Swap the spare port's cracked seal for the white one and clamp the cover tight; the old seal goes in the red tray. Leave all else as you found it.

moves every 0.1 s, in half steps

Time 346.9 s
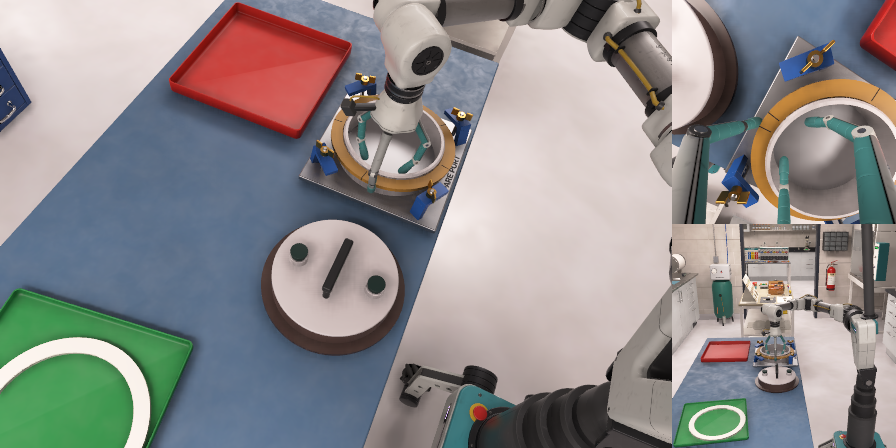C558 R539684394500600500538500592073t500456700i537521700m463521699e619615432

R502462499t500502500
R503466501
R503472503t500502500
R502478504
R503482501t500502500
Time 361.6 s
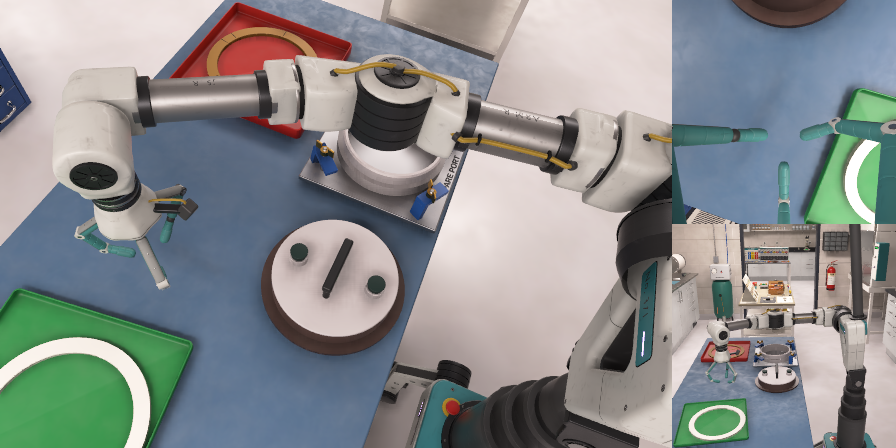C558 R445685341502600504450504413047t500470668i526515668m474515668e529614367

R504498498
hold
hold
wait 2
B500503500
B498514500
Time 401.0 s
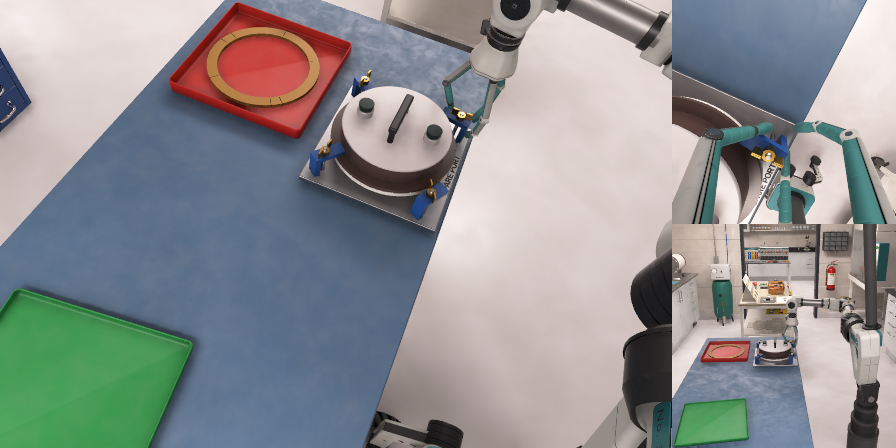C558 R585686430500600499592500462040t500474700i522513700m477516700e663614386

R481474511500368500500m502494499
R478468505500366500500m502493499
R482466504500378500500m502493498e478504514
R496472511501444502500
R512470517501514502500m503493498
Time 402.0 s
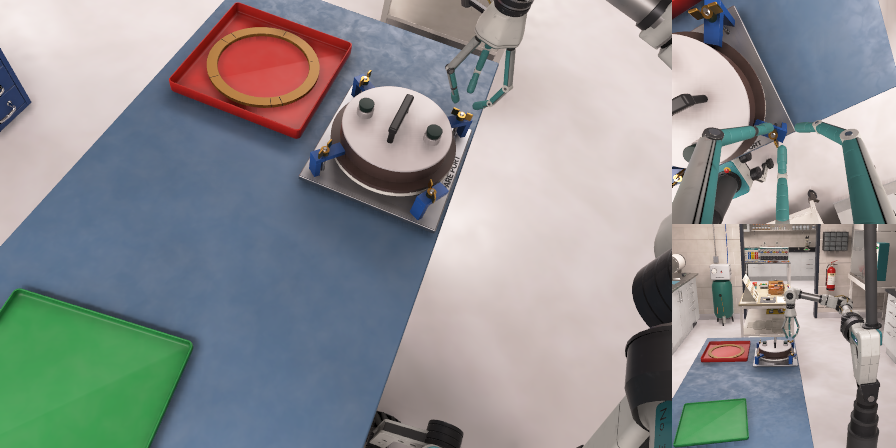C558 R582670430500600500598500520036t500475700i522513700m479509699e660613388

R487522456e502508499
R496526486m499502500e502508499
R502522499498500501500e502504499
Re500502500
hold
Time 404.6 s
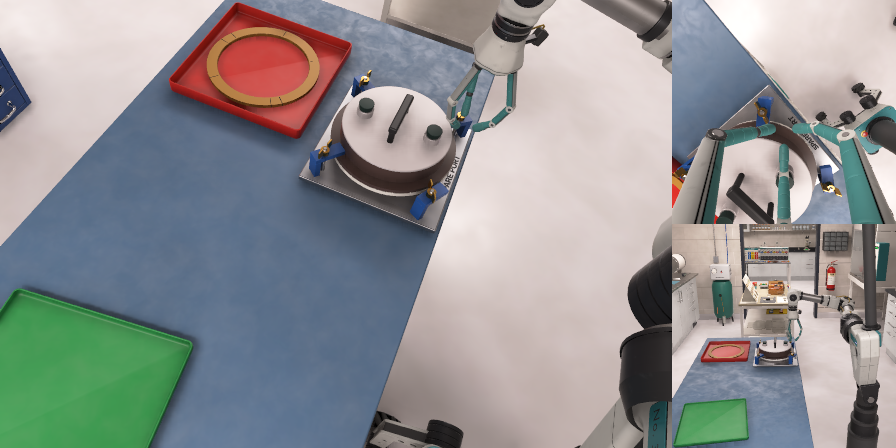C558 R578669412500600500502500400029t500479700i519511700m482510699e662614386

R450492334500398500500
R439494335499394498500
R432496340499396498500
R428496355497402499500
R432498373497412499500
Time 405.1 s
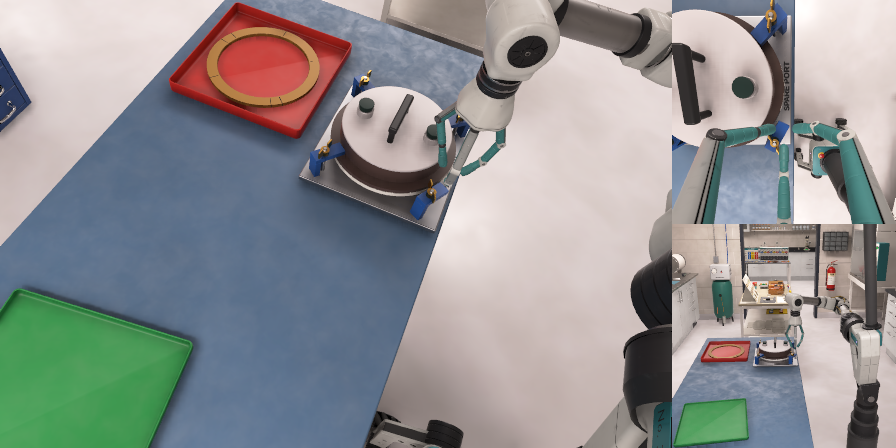C558 R566668381500600501565501424029t500479700i519511700m482510699e652613392

R447508407498434501500
R464518439498458501500
R483518468498478501500
hold
hold
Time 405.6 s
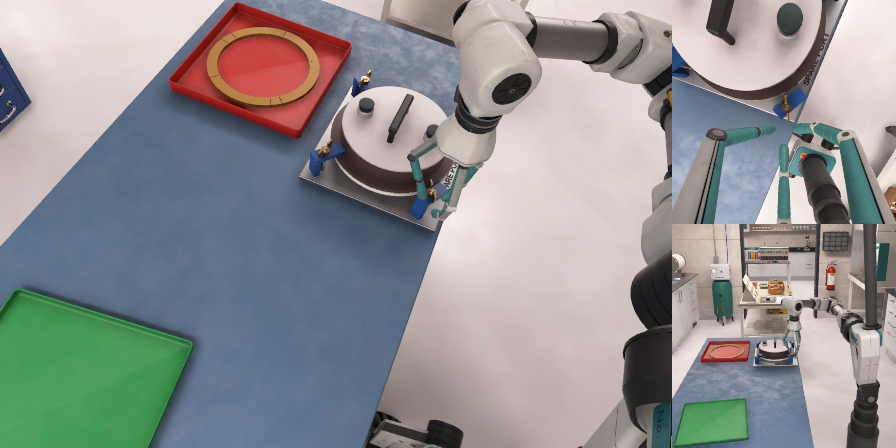C558 R559671369500600500585500448029t500479700i519511700m482510699e642613396

hold
hold
R501500532500546500500
R504502562500582500500
R505510566500584500500
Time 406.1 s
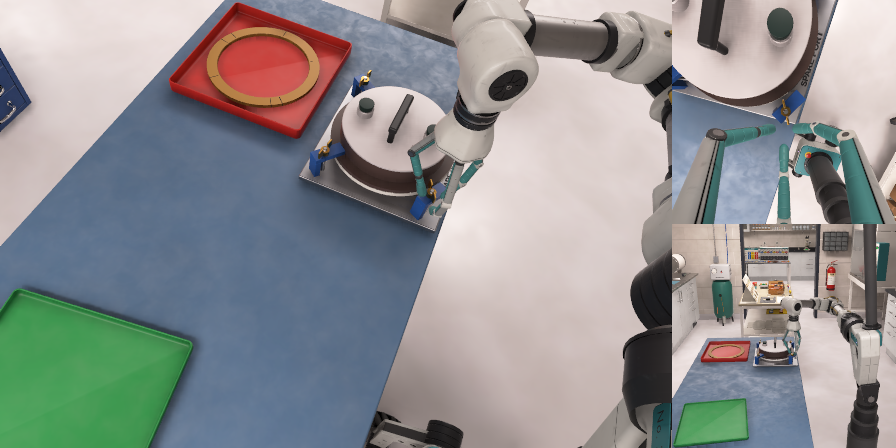C558 R559671372500600500576500435029t500479700i519511700m482510699e643613395

R505518541
R502524514
R501524502500500500500
R504516500501456502500
R509508500501410502500
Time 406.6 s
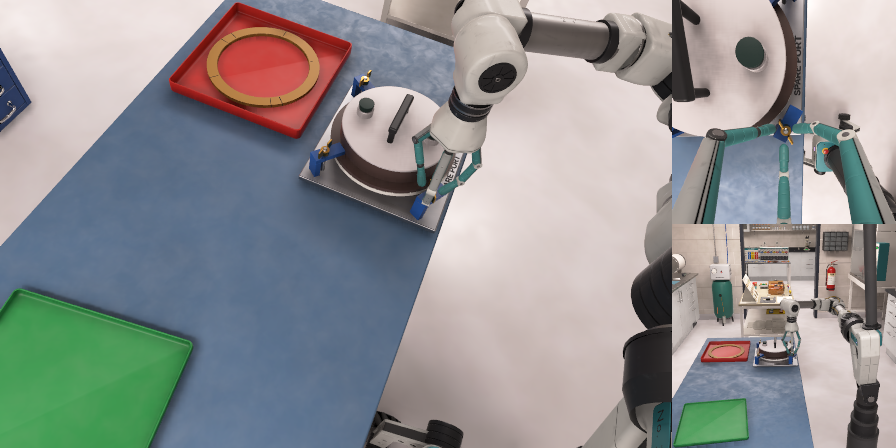C558 R559676378500600499562499422029t500479700i519511700m482510699e646613394

R508500499501372502500
R505498498500354500500e510504498
R503498497500348500500
R501498497502344499500m502503500
R501496497501344502500
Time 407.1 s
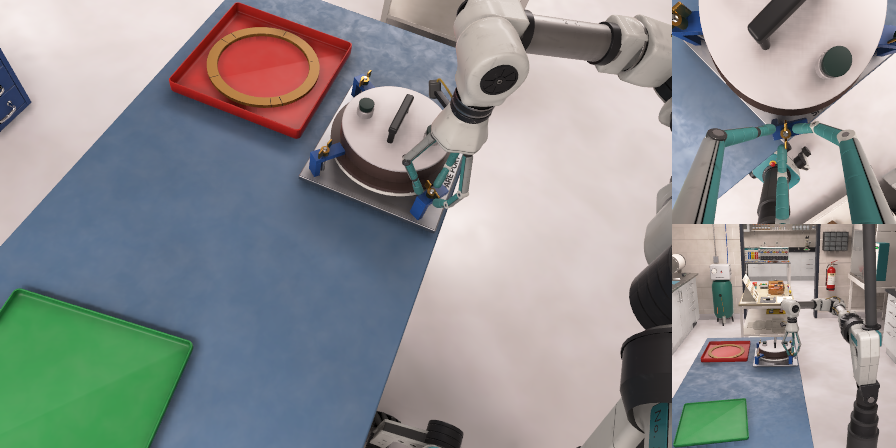C558 R560676378500600499600500503030t500479700i519511700m480508700e647614394

R501494497501352502500m503504500
R502478499500390500500m504504500
R502460499
R502460499m505503499
Rm506502499
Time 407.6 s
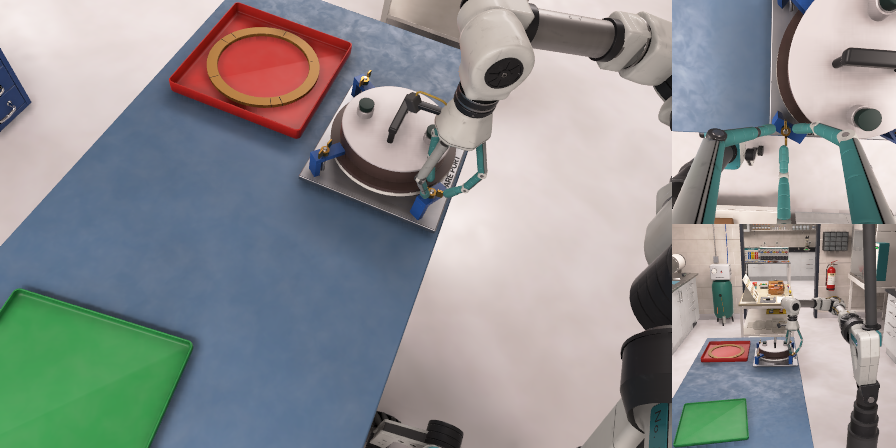C558 R561673378500600500576500565031t500479700i519511700m480511700e647613394

R501488497500498500500m502499499
Rm499498500
Rm498498500
hold
R500496496500508500500t500498500i502501499m497501500
R498492486500544500500t500496500i503502499m495502500
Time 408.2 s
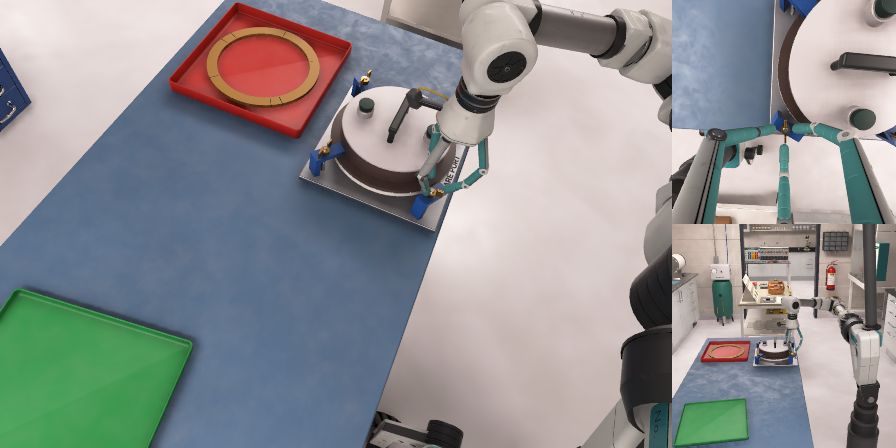C558 R560671378500600500575500566030t500478700i519511700m482511699e646613394

R496488476500586500500t500496500i503502500m496502500
R493486466500620500500
R492486462500638500500
R494488461500644500500
R494490463500642500500
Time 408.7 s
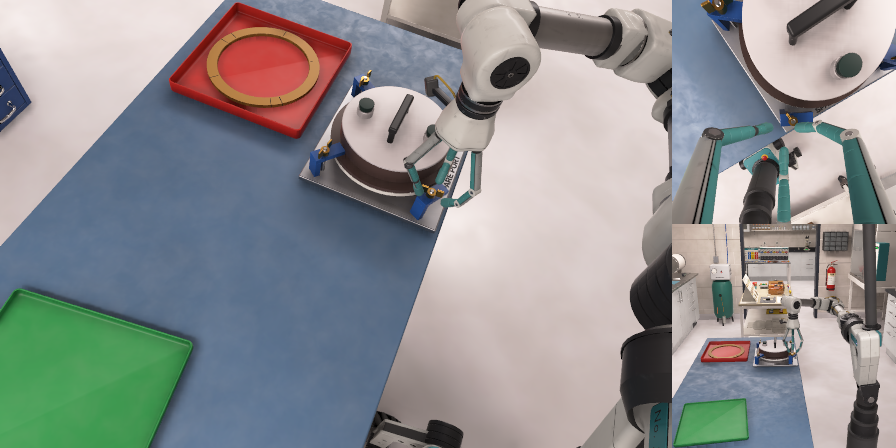C558 R559669373500600500600500500038t500474700i522513700m478513699e643613395

R497502469500618500500
R497514475500588500500
R498516486500552500500
hold
R500502496
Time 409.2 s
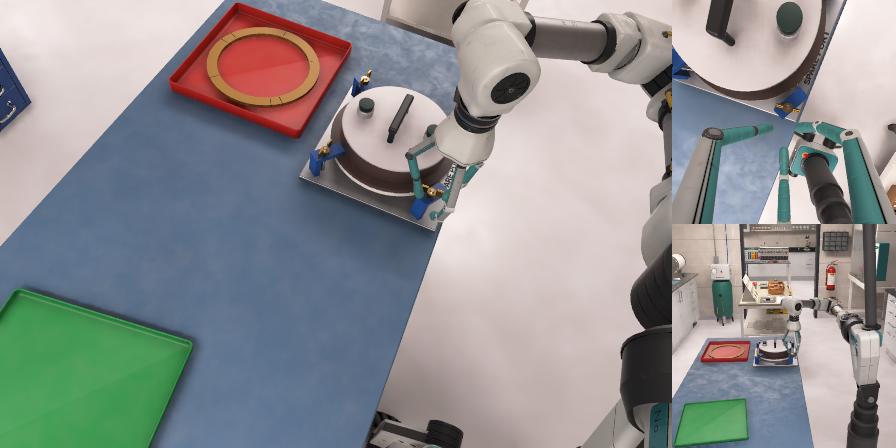C558 R559671369500600500583500445038t500474700i522513700m478513699e642614396

hold
hold
hold
R501528497
R501556497
R501578497
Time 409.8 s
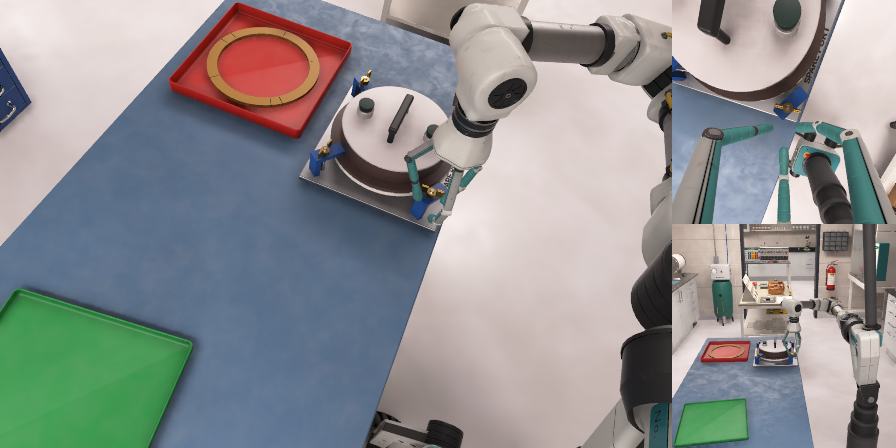C558 R558674369500600500583500444038t500474700i522513700m478513699e642614396

R504578498500496500500
R515558509500480500500
R528536518500456500500
R533514525501422502500e548492481
R531504521501394502500e548496481
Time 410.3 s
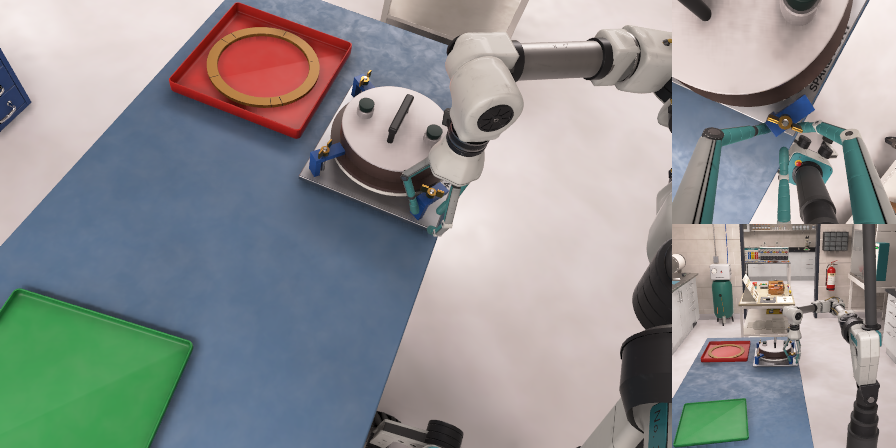C558 R562686371500600500592500460038t500474700i522513700m478513699e647613394

R525498517501374502500e540496482
R523494516500366500500
R521484517500362500500t500503499
R515476519502360499500
R511468519500360500500t500504499
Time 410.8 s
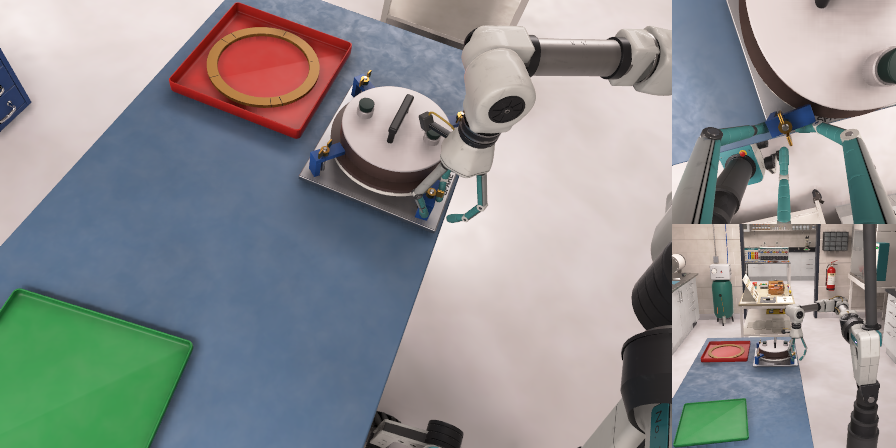C558 R566684375500600500589500545039t500473700i522513700m478513699e653612391

R510466517500372500500
R516472502500440500500
R522472486500512500500e523500488
R519444478500544500500
R509416485500544500500t500499500
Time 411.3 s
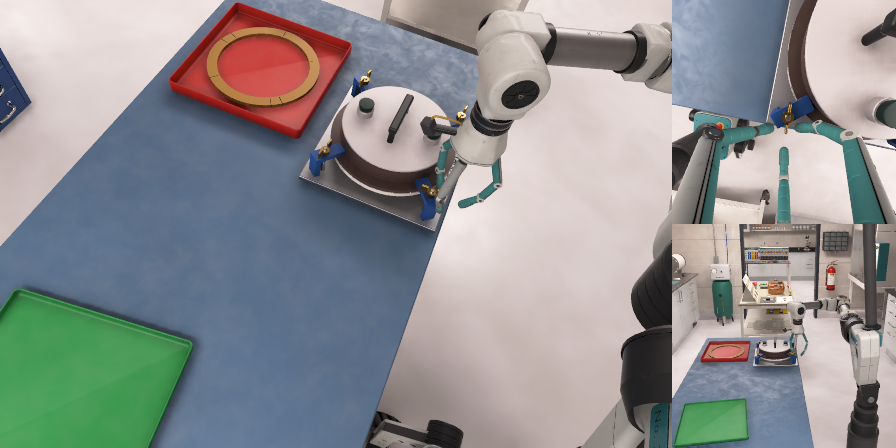C558 R569679376500600500568500574037t500476699i522513700m478513699e656612390

R487424495500548500500
R465454505500566500500
R449488510500586500500
R444506512502592499500
R461518506502570499500
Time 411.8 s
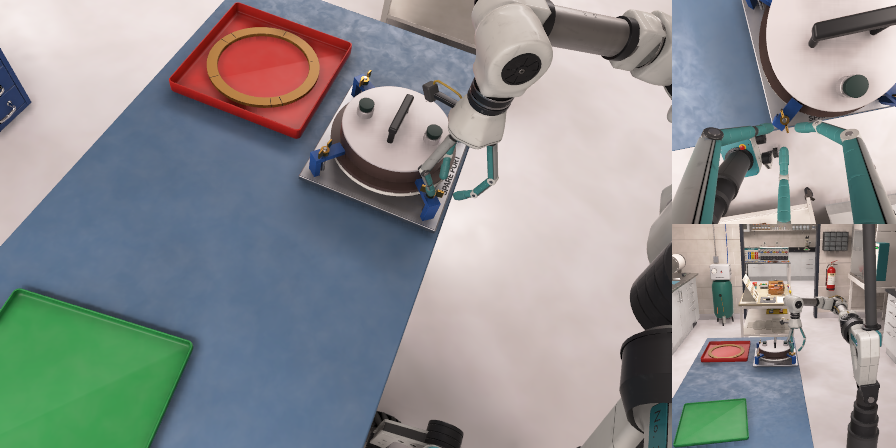C558 R563670377500600500593500537037t500475699i522513700m478513699e649613393

R480524500
R497524497
R503520497
hold
hold
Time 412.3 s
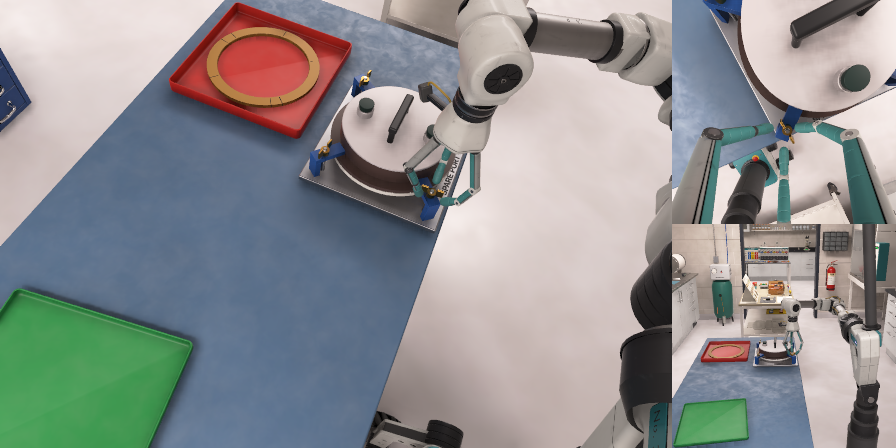C558 R560675377500600500598500520037t500475699i522513700m478513699e647613394

hold
hold
R505504502500506500500t500502501i497498500m502499500
R509508505500518500500t500504501i496498500m504498500
R509508505500552500500t500503499i496497499m504498499
R507504501500588500500t500513496i483490495m517490495
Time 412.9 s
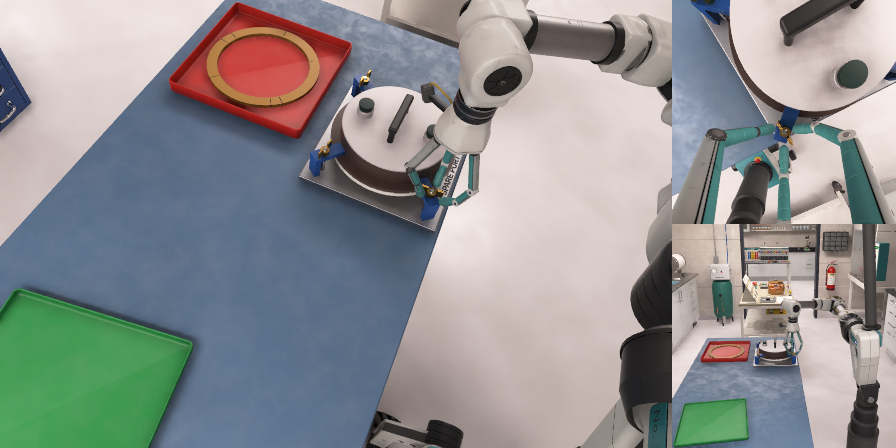C558 R561676378500600500599500512030t500479700i518511699m481511699e648613393

R501500497500618500500t500501500i500499500m501500500
R500498496500632500500
R500498496500636500500t500495502i509505503
R500498496500638500500i503502501
R498498496500638500500t500497501
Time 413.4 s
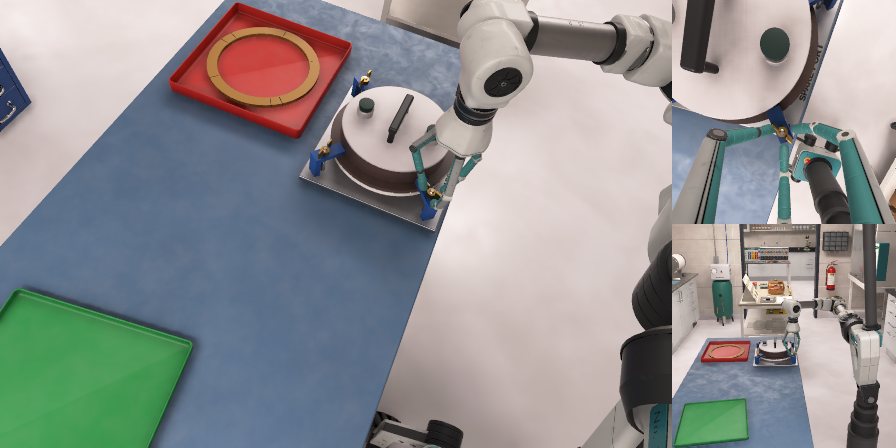C558 R561676377500600500575500434028t500479700i518510700m483511699e648612393

R498498496500638500500
R499498498500638500500
R499498498500638500500
R499498498500638500500t500499500e499506503
R499494498499628498500
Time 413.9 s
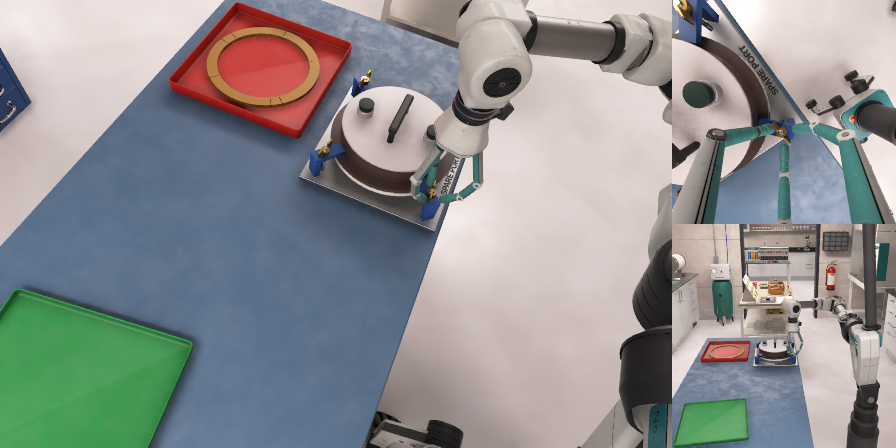C558 R560676377499600500493500400029t500478700i518510700m483511699e648612394

R501474497499578498500
R504456498499516498500
R505454496500446500500t500501500
R505468496500396500500t500502499
R503486497500366500500t500502499
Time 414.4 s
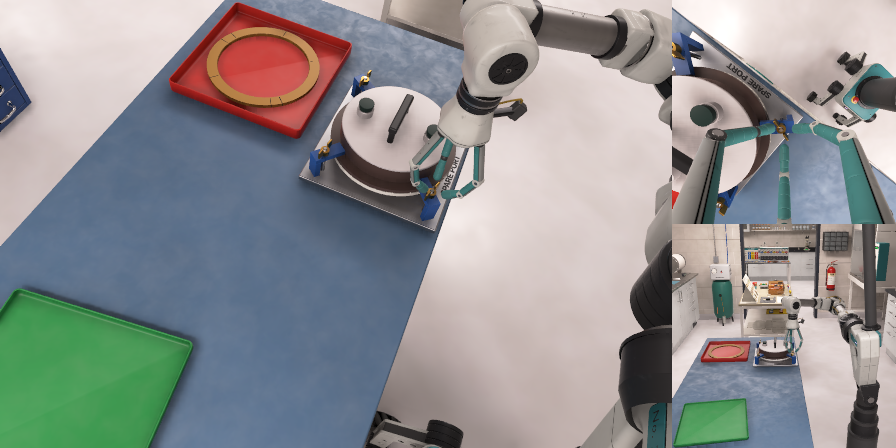C558 R561671377500600500483500401029t500478700i518510700m483511699e647613394

R501496497500354500500
R503498497500350500500
R503498497501348502500
R503498497501348502500
R503498497501348502500
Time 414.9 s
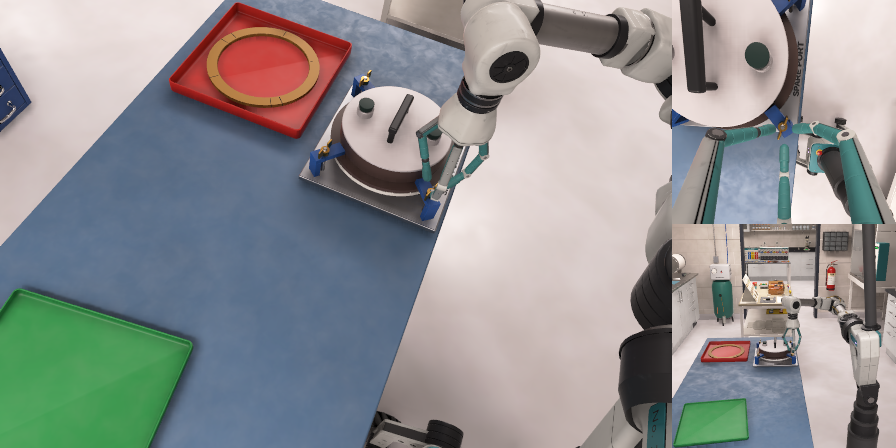C558 R561671377500600500574500433029t500479699i518510700m483511699e647612394

R503498497502348499500
R503498497502348499500
R503498497500348500500
R501498497500348500500
R503498497500348500500
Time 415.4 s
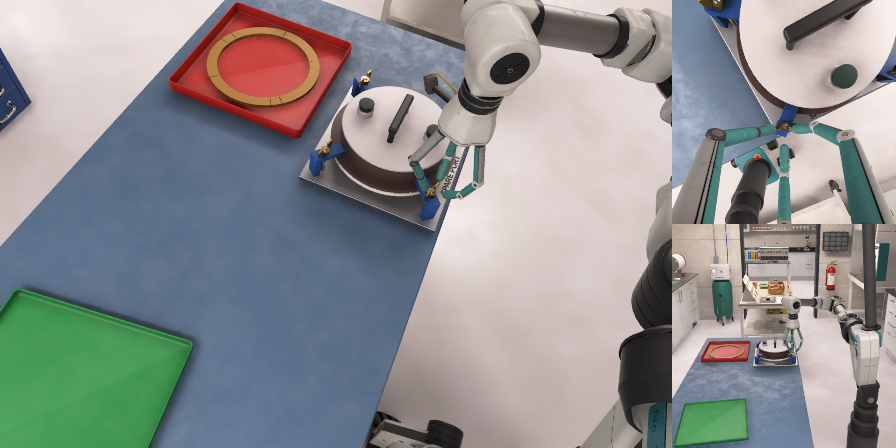C558 R561671377500600500596500528029t500479699i518510700m483511699e647612394

R503498497500348500500
R503498497500348500500
R503498497500356500500
R501508497500394500500
R501520497500438500500
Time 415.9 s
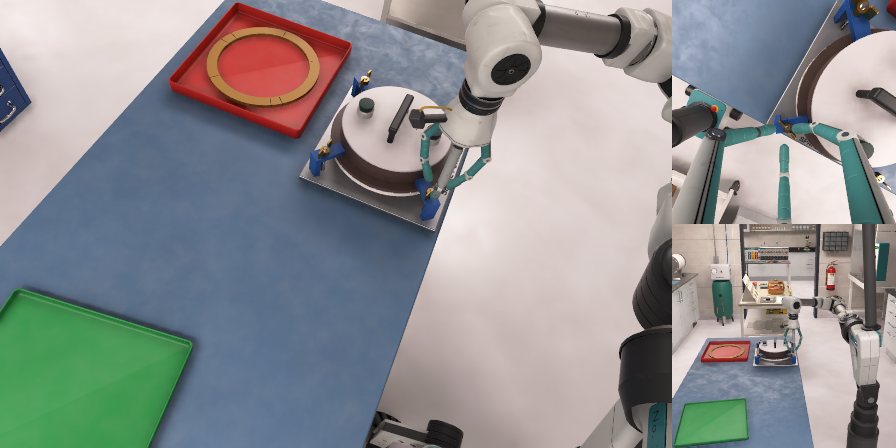C558 R562671377500600500532500595029t500479699i518510700m483511699e647612394

R501524497
R501520497
R501512497
hold
hold
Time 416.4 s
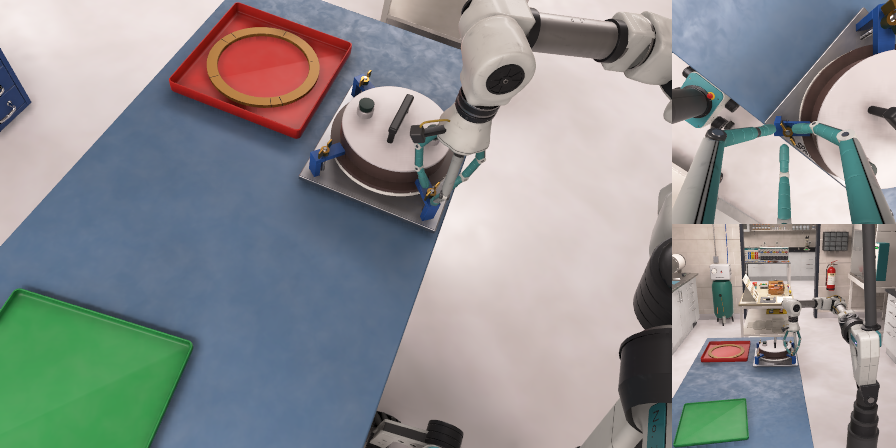C558 R562675377500600500521500598029t500479699i518510700m483511699e648612393

hold
hold
R505502502500542500500
R509508505500584500500
R512508501500618500500
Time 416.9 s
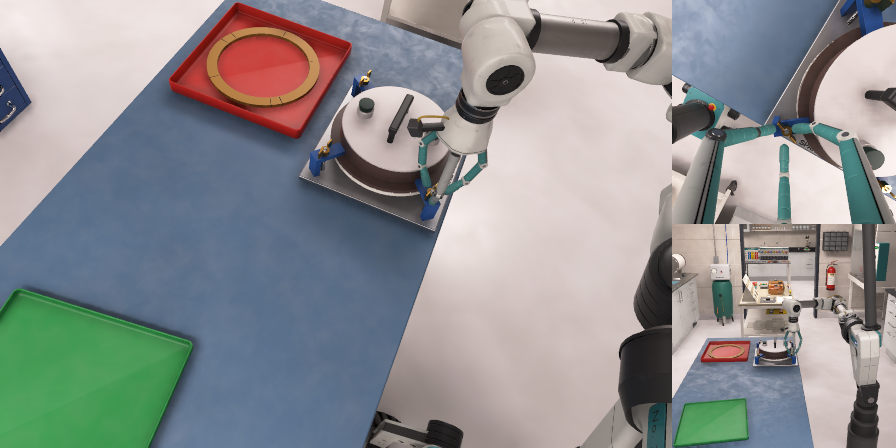C558 R562676378500600500543500590029t500479699i518510700m483511699e649611393

R508506494500632500500
R503500488501636502500
R498498486500640500500
R495498489500640500500
R491498491500638500500i497501499
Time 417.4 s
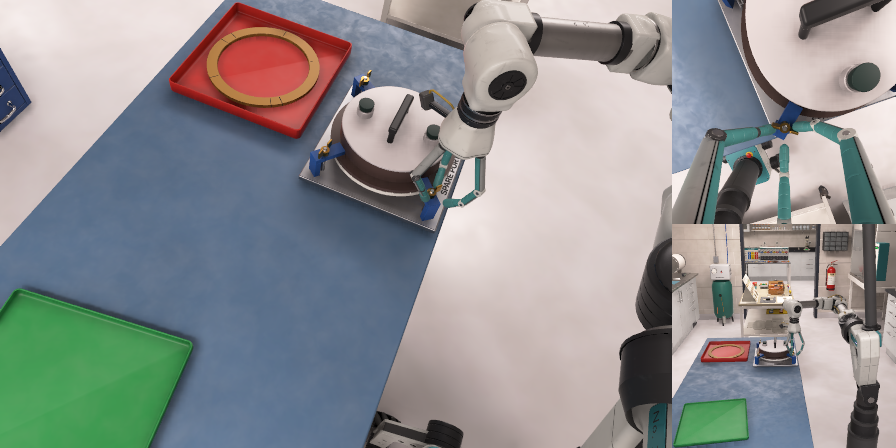C558 R563677376500600500596500529030t500479699i521509700m483511699e650610393

R493498494500620500500
R494498496502600499500t500500501i495502499
R495498498500584500500i493502499
R496498500500576500500t500502499i491501498m503498499
R496498502500574500500t500506497i485497496m508494497
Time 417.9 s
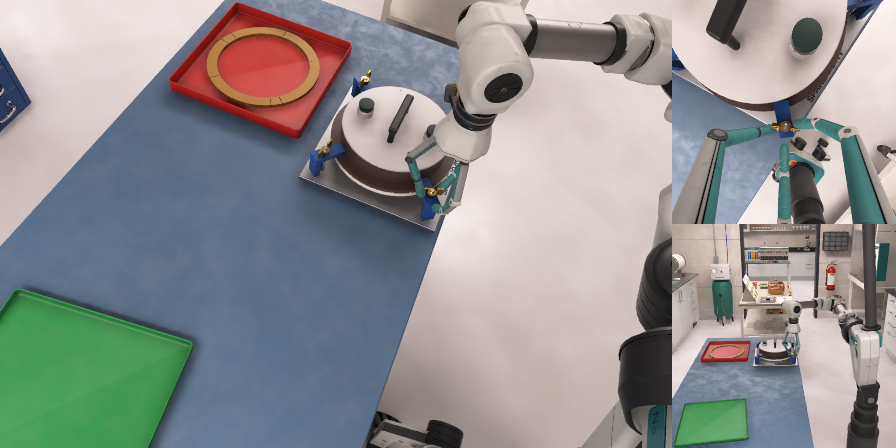C558 R560677375500600500591500458031t500480699i526508700m484510699e648611393

R499498503500570500500t500506498
R500498504502558499500
R504496505502546499500t500506498i482498496m503499499
R506498504500536500500t500504499i483499497m501500501
R507498506499530498500t500503499i484501497m498502501
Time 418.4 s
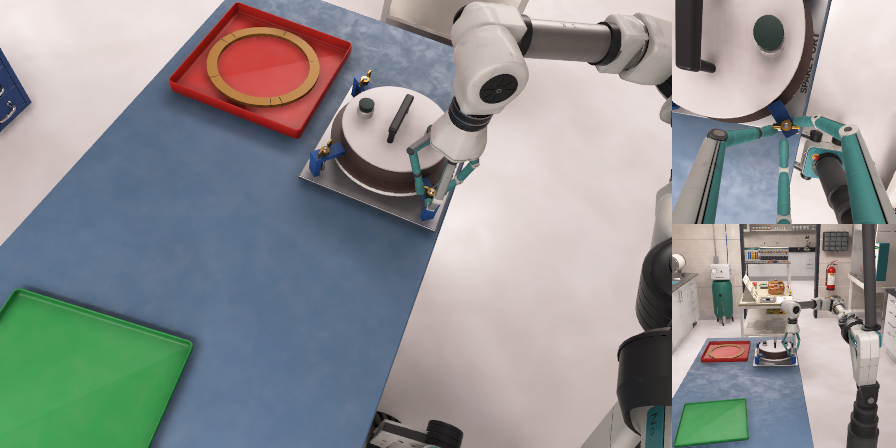C558 R559677375499600500573500432026t500482699i529506700m491505697e646612394

R509496505499528498500t500501500i485502498m496502502
R509498505501528497500m496502501
R510498507502528499500i485503498m497502501
R510498507502528499500t500499500i485503498m497502501
R504498498500500500500i486504498
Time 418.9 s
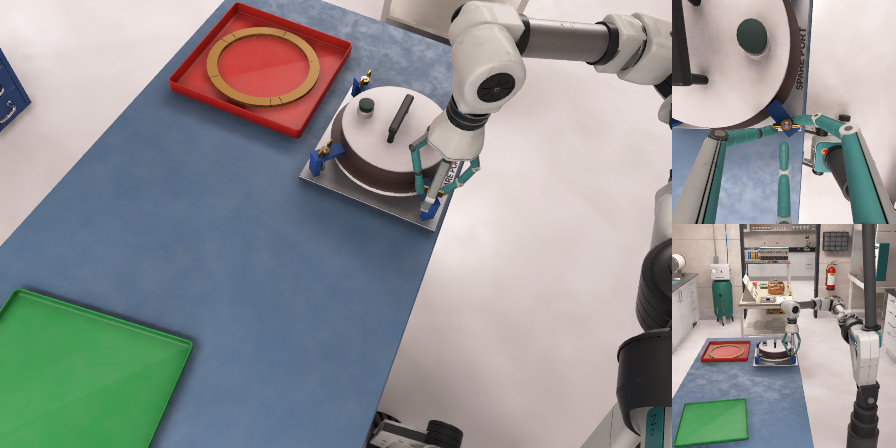C558 R558677375500600500562500421031t500482699i531505700m486508698e646612394

hold
hold
hold
hold
R506498499500496500500i486503498
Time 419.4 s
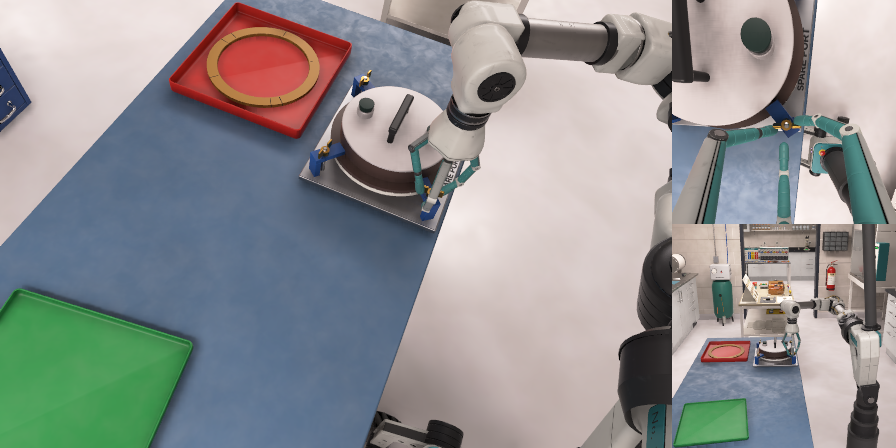C558 R558677375500600499566500425031t500482699i530506700m485509699e645612395

R512496501500460500500t500502499i482501497m504498499
R519492503502422499500t500503499i481500497
R521482502502410499500m504497498
R518472501502422499500i487499498m501499500
R511464500500450500500t500499500i492500498m499501500
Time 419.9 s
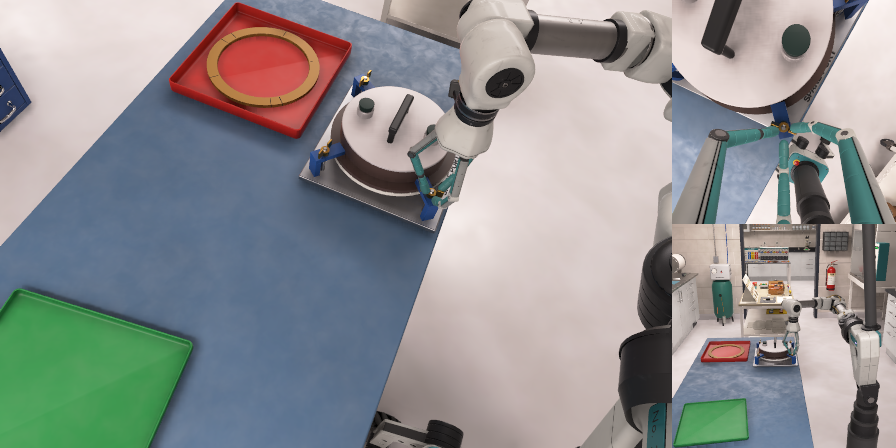C558 R561675376500600500592500460018t500485698i517507699m489506698e648611394

R503462501t500498501i497501499m497502501
R488456523500482500500t500499501i498501500m498501501
R476448550500482500500t500496502i504502502m494503502
R464438586500476500500t500496501
R454430613500470500500
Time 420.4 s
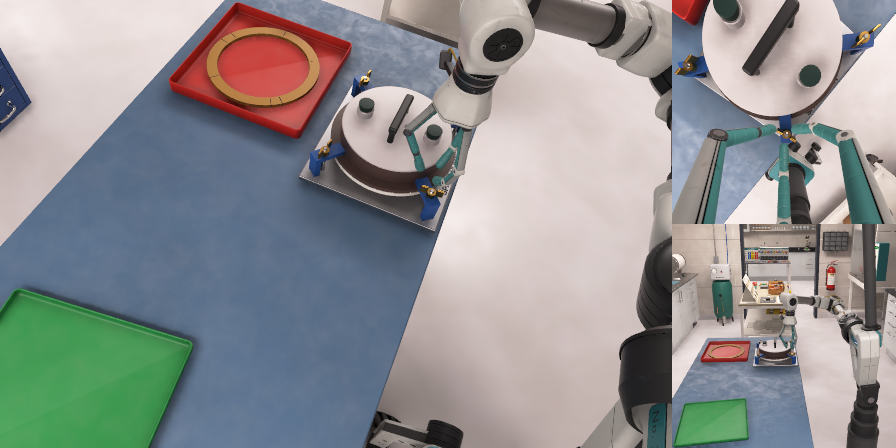C558 R558665385500600500597500475028t500479700i518510700m483510700e645612395

R446440634500464500500i501501500
R440456645502460499500
R437478653502458499500
R436490656503458501500
R437500658503456501500e408520515
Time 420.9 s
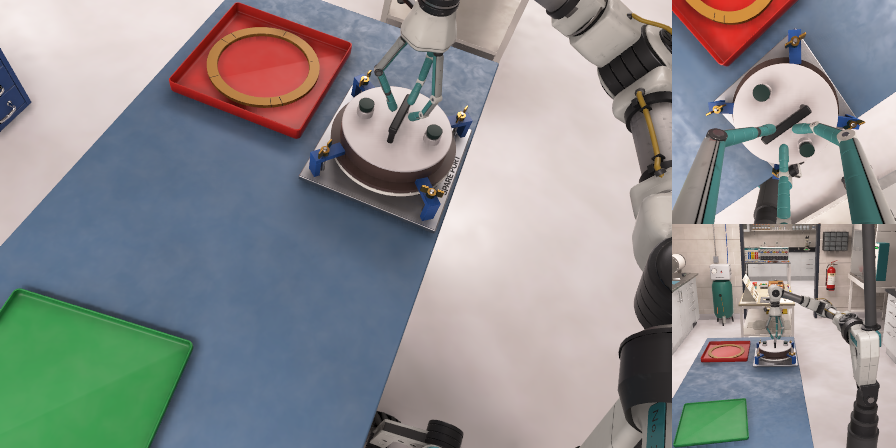C558 R546659414500600498600500501029t500479700i518511700m482510700e629618399

R438512655503458501500
R441530652504458500500
R443548642504460500500
R452562622504466500500
R462566596504474500500
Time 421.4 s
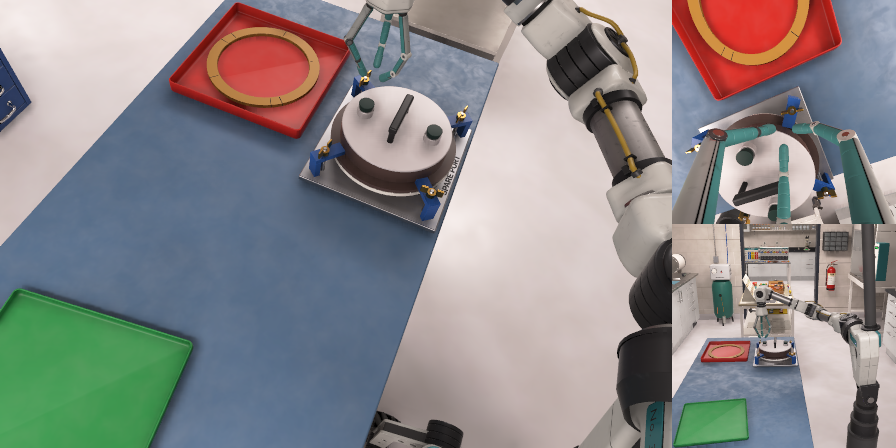C558 R534666442500600498596500527029t500479700i518511700m482510700e610621401

R477562561504484500500
R490552531
R498534510505496502500
hold
R501504497
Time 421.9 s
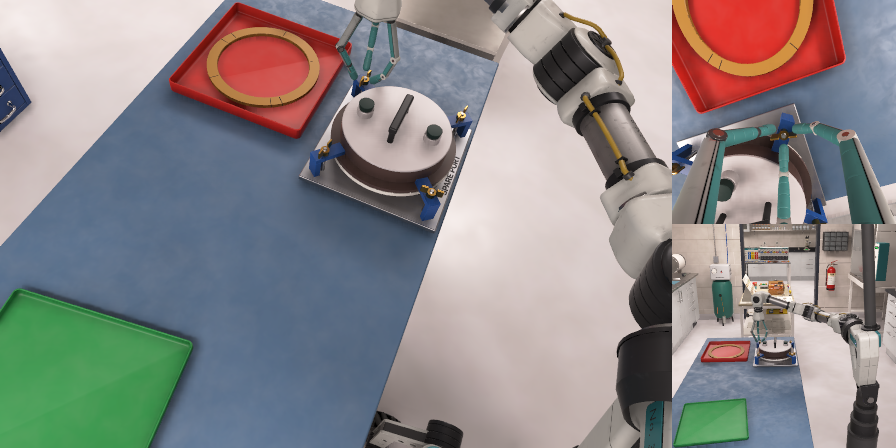C558 R532675448500600500595500533029t500479700i518511700m482510700e605623400

hold
hold
hold
R496502491500542500500
R492508486500584500500
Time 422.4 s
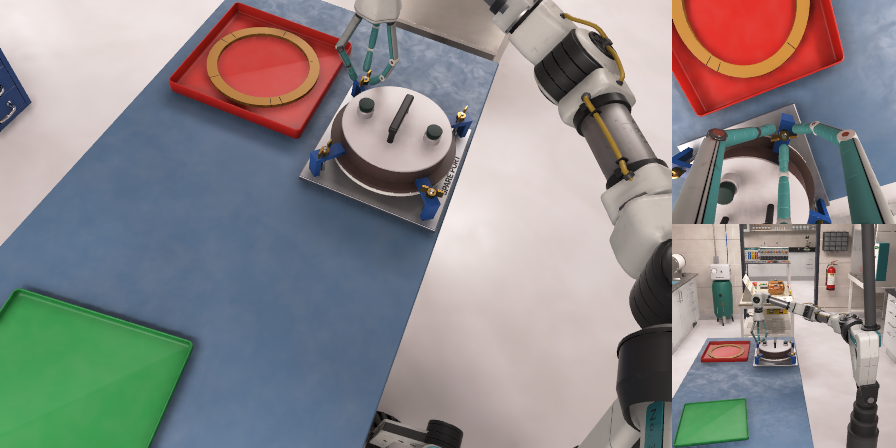C558 R531675447500600500597500524029t500479700i518511700m482510700e606623400

R490508487500618500500
R491504495500632500500
R497500503500638500500
R503498507500640500500i497502500
R507498506500640500500i495504500
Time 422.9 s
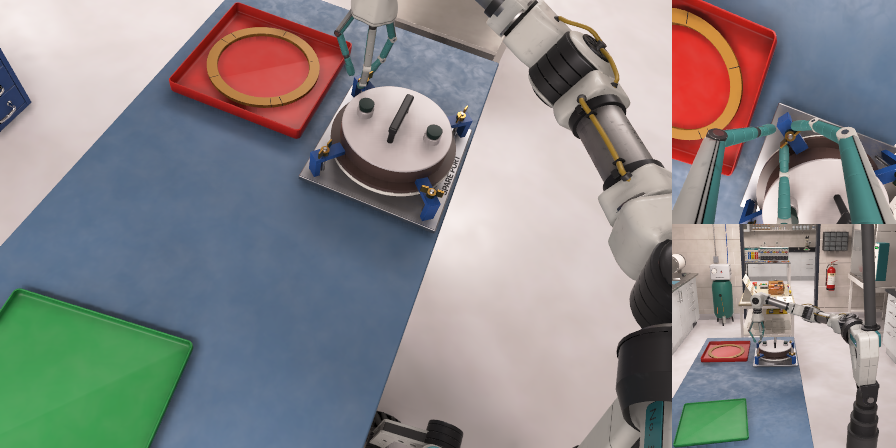C558 R530677448500600500580500440030t500479700i521506700m481511700e604624400

R511498504500636500500i495505500
R510498502500620500500i495507500
R509498500500600500500m501498499
R507498497500582500500m502496499
R506498495500574500500i496511500
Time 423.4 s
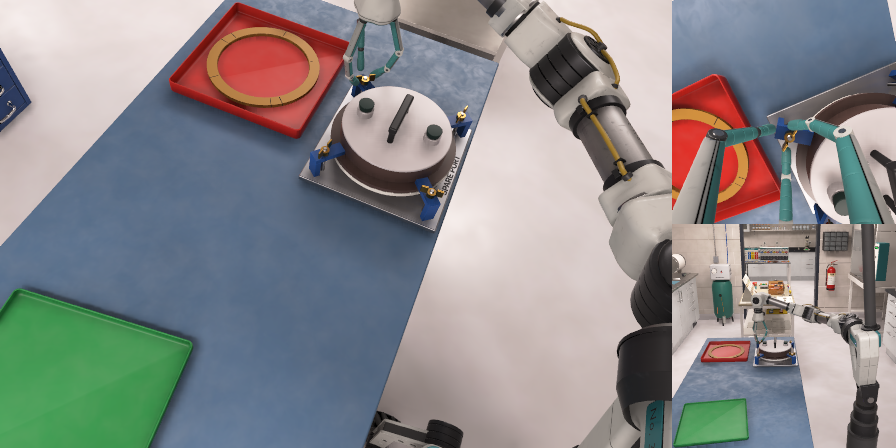C558 R532677449500600500520500402031t500479700i520501699m480516700e605625400

R506498495500572500500m503492498
R506496495500572500500i497514501m503490499
R506496493500572500500i497516501m504488498
R506496493500570500500i497518501m504486498
R506496493500558500500i497521502m505485498
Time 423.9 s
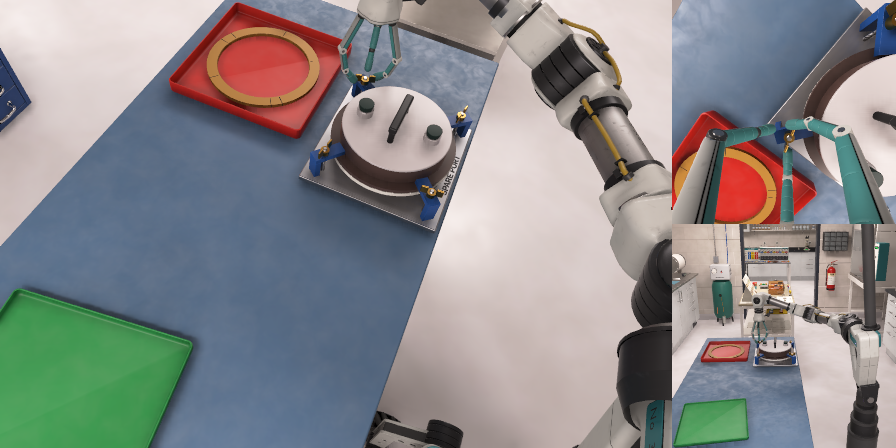C558 R533677449500600500478500402032t500479700i519498698m480519700e606625400

R504496494500544500500i497523502m506483497
R502498495500534500500i496524502m506482497
R503498501500528500500i496506499m506481496
R508498503500526500500i501493500m504481497
R511498504500524500500i502490500m503481496
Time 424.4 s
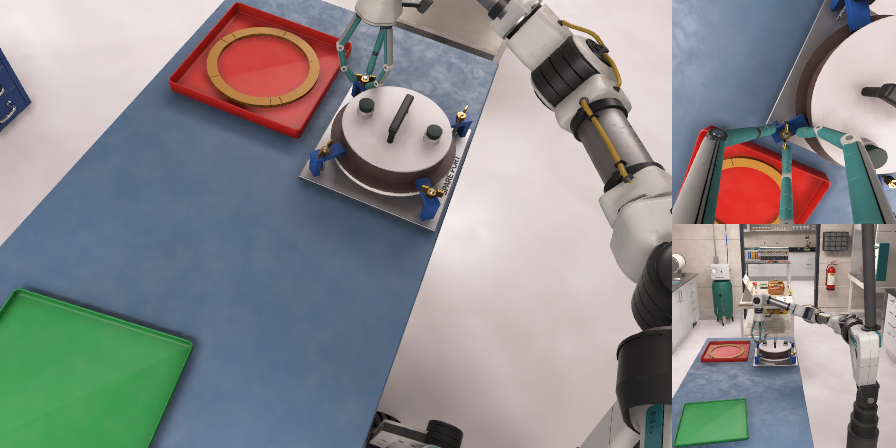C558 R532677448500600500454499411032t500479700i517517700m483515700e606626400

R509498505i502491500m503480496
Rm503479496
R510498507502506499500m503478496
Rm503477495
Rm502476495
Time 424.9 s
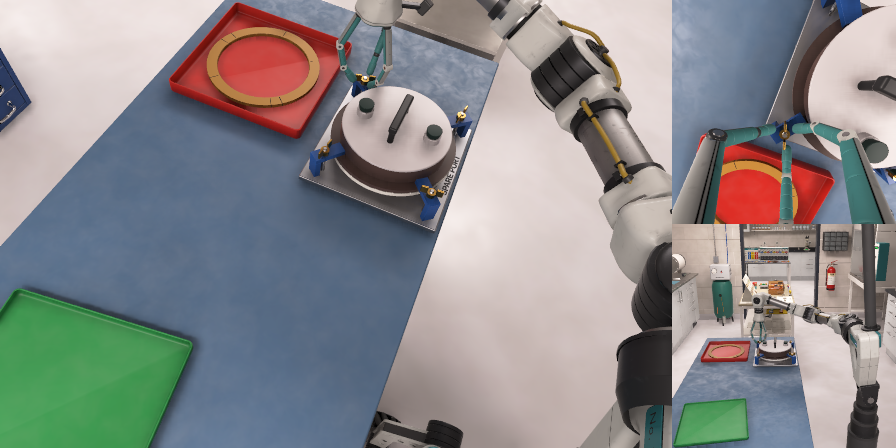C558 R532677447499600499449499414031t500479700i519510700m481514700e606626400

Rm502475495
Rm504492498
R500494496500496500500m499513503
R495494489500482500500m498517504
R492490486500472500500m498514503
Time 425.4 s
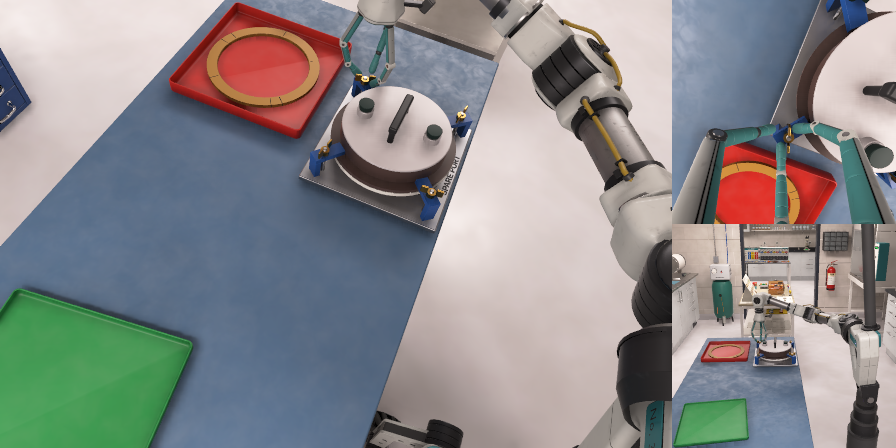C558 R533677449500600500452500412028t500479700i519510700m483506699e606626400

R492480488500470500500
R496470491500474500500
R497462493m500506500
R500462491500478500500m501508500
R500472491500440500500m502508500
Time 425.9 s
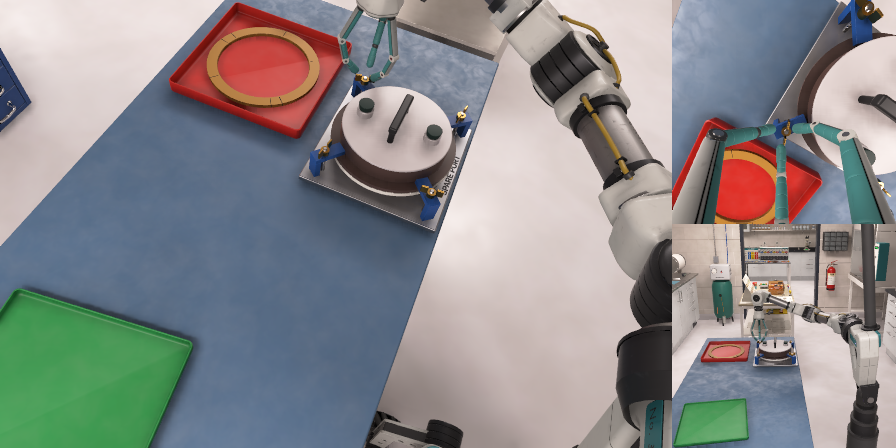C558 R532672448500600500467500406030t500479700i519510700m481511700e605624400

R501484493500396500500m503508500
R500494496500362500500m500499500
R500496496500346500500
R500496496501342502500m500497500
R502496495501340502500
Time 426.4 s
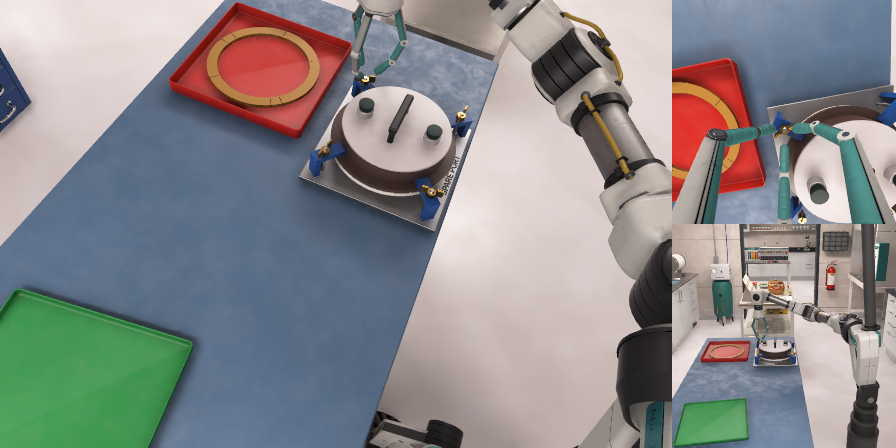C558 R532671447500600500546499411030t500479700i519510700m482511700e604623400

R502496495501340502500m500499500
R502498495500340500500
R500498496500340500500
R499496494500338500500
R499496494500338500500
